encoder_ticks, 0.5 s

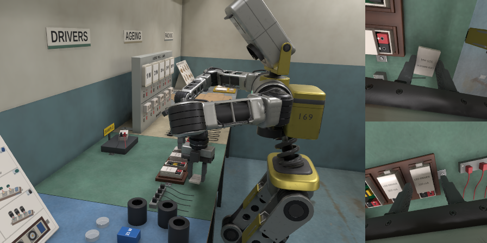R joints 90 35 -103 109 -94 78 74, 395 -113 64, -1 -1 -100, 1 -100 1, 57. L joints 92 44 -115 135 74 -73 -6, 282 142 42, 0 0 -100, -99 15 0, 39. Torso joints 388. Base. Camera 148 1097 545, 19 -94 -29, -98 -21 4
3067,2449,878,3292,978,2938,2891,57,3094,2549,745,3583,2890,1221,1982,39,388,0,0,2048

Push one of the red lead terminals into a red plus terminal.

3083,2636,874,3349,971,2945,2762,20,3151,2431,813,3443,3039,1199,1512,29,385,0,0,2048
